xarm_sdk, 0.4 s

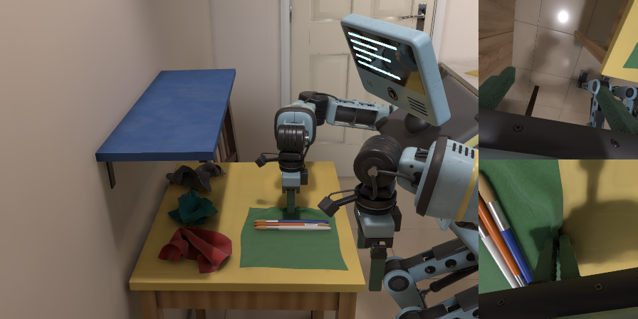R 517 34 19, 0 2 -100, -4 -100 -2, 7. L 391 453 159, 0 0 -100, 0 -100 0, 110. Base. Camera 561 1156 715, 8 -90 -44, -100 -6 -5
right.set_servo_cartesian([517.5, 33.9, 18.9, -178.6, -0.2, -2.2])
right.set_gripper_position(51)
left.set_servo_cartesian([390.7, 453.2, 159.0, 179.9, 0.0, 0.0])
left.set_gripper_position(850)
base.move(0.0, 0.0, 0.0)

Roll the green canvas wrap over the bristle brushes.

right.set_servo_cartesian([517.6, 28.7, 18.0, -178.6, -0.2, -2.2])
right.set_gripper_position(136)
left.set_servo_cartesian([390.6, 453.2, 159.1, 180.0, 0.0, 0.0])
base.move(-0.1, -0.2, 0.0)
